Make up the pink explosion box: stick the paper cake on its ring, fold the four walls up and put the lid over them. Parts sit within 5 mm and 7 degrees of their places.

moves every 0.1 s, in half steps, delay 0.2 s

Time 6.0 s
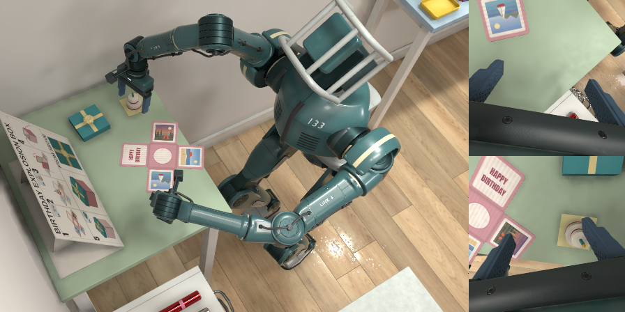C560 R446847501489598483421502561090e504745482 L482850414509588546593508465110e552811381

R499502565491488508500 L458516575522474490500
R499506560493488507500 L464526569522474490500
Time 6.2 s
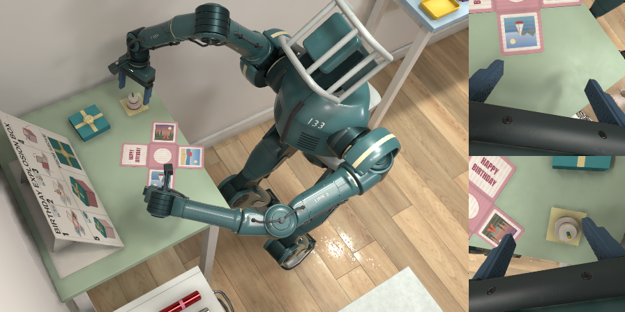C560 R446847508486597478418501558090e501743490 L477851423508584554597507475110e548812387

R499512553493488507500 L473536561522474490500
R500518533493490504500 L483542547519476492500
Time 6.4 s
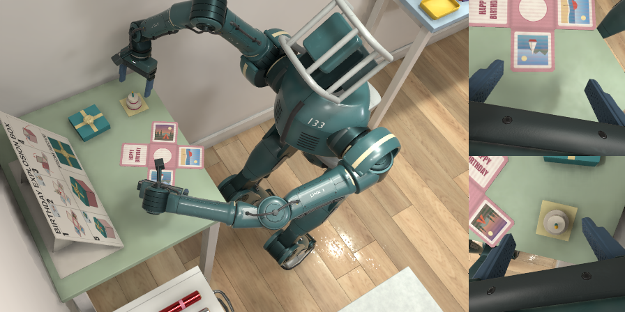C560 R446848515485596475416501554090e499742498 L473854430505579562599505486110e545814393

R500522514495492503500 L490544533515480493500
R499516503 L495528515509488496500
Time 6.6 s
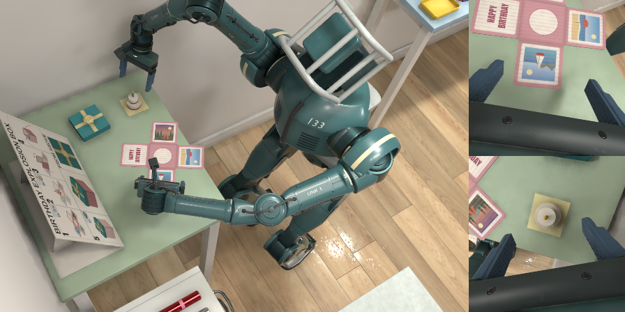C560 R446850519484594471413501549090e497742505 L471860437501573569600501497110e545819395

hold
L500500500500500500500
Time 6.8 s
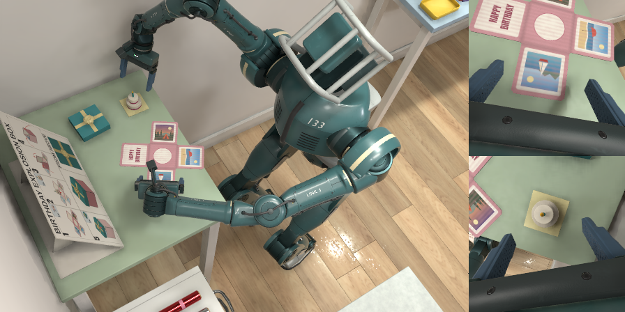C560 R446852519484594470413501549090e495743507 L470862438500571571600500500110e546821395

hold
hold
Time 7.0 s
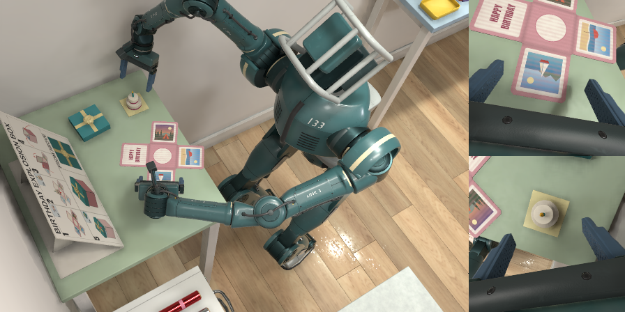C560 R446852519484594470413500549090e495743507 L470862438500571571600500501110e546822395

hold
hold
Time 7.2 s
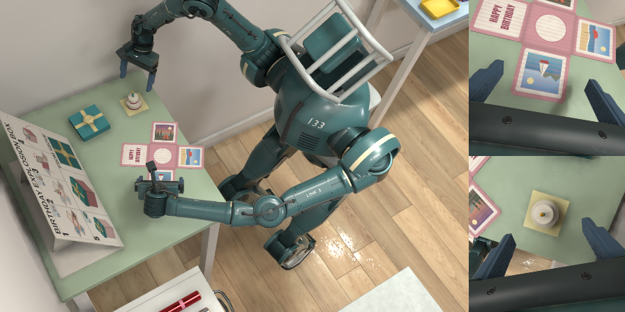C560 R446852519484594470413500549090e495743507 L470862438500571571600500500110e546821396

R492528481500500500482 L497514507
R487556465e470526510 L496528512
R488566470e466530517 L495530510
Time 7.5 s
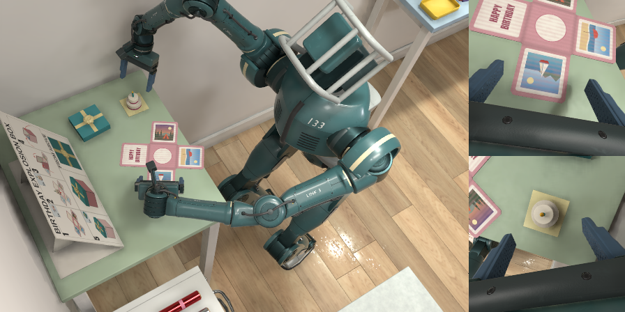C560 R446854518484594470413500549089e494744507 L470863438500571571600500500110e545822396

R494558483e469530518 L497524507
R500552493e471530521 L499522503
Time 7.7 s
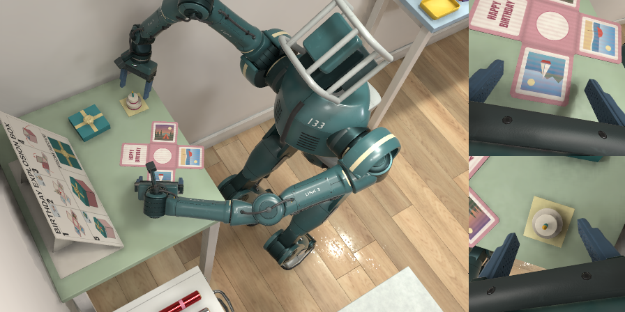C560 R444861514484594470413501548072e490747509 L470867440500571571600500500110e545823399

R501546497e476526522 L500522500
R500528500e485516514 L500514500
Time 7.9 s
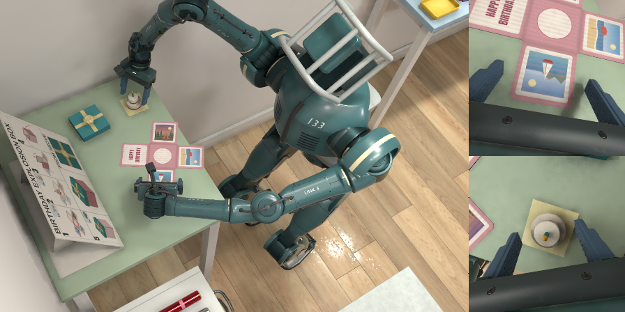C560 R444868513484594470413501549072e487751511 L470870440500571571600500500110e545823400

Re496506505
hold
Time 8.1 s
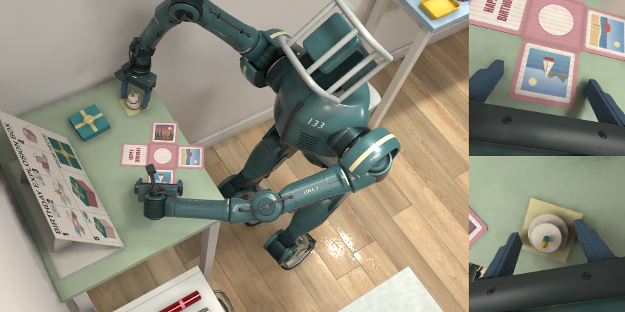C560 R444871513484594470413500549072e485753512 L469870440499571571600500500109e545824400

R498500501500500500474 L503506501500502500475
hold
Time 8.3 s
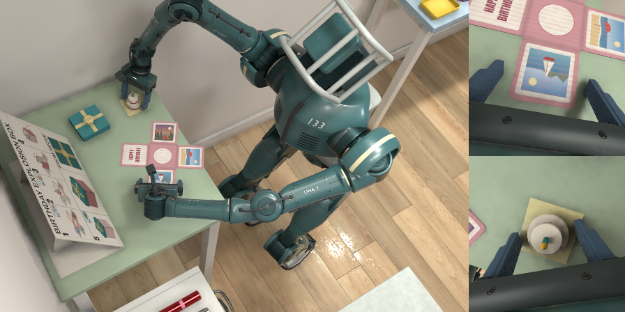C560 R444871513484594470413500549072e485753513 L469870440499571571600500500109e545824400

R500500500 L500506500
hold
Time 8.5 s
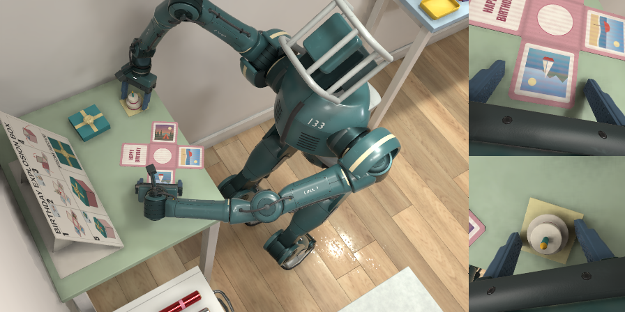C560 R444871513484594470413500549062e485753513 L470870440500570571600500500097e545824400

hold
L500506500499498498496
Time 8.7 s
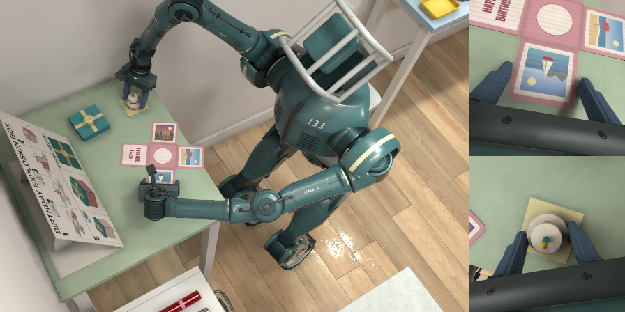C560 R444871513483594470413500549049e485753513 L470870440500570571600500499087e544824401

hold
R500500500500500500497
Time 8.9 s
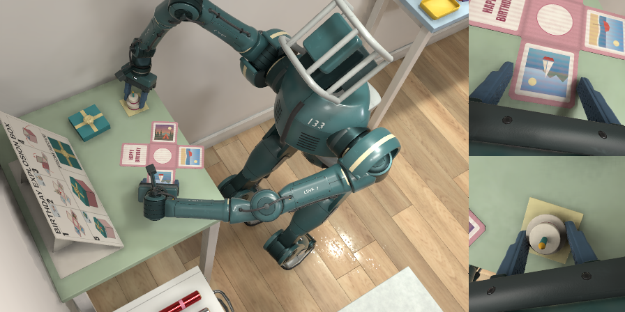C560 R444871513484594470413500549048e485753513 L470870440500570571600500500086e544824401

hold
hold
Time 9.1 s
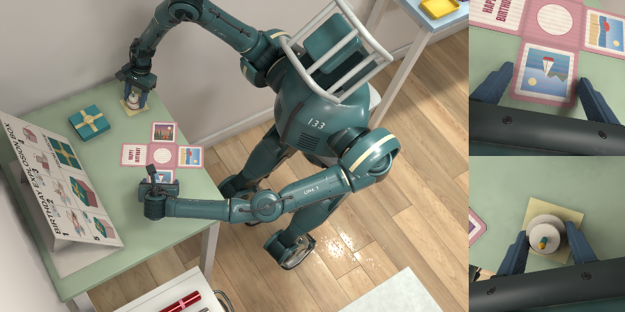C560 R444871513484594470413500549048e485753513 L470870440500570571600500500086e545824400

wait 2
R507480500500486500494 L507502488499496498500
R519458500500472500500 L515498476499490498500
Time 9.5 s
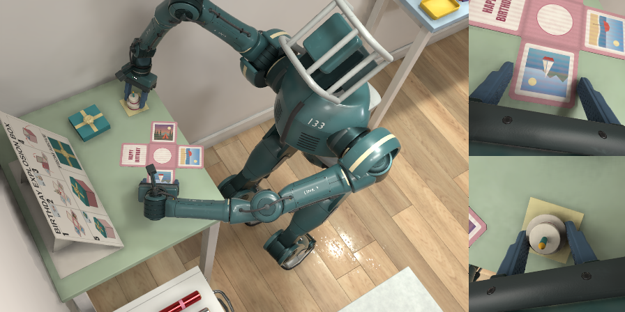C560 R444870513484594470413500549048e485753513 L470870440500570571600500500086e545824400

R531452499500468500494 L526498459500484500500
R536462500500468500500 L535498451500482500500
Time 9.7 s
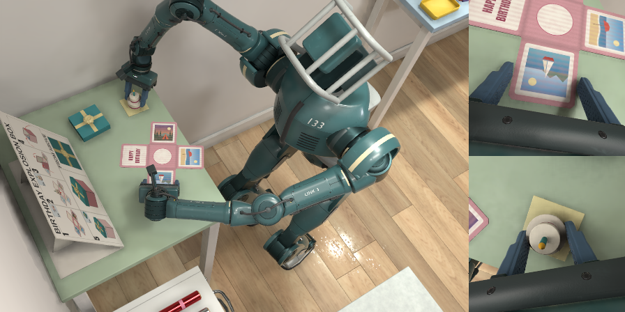C560 R447865513488594468407500537048e488750512 L472870436496571571600500505086e547826395

R543472501500468500500 L539500446500480500500
R550480501500468500500 L541500445502480499500
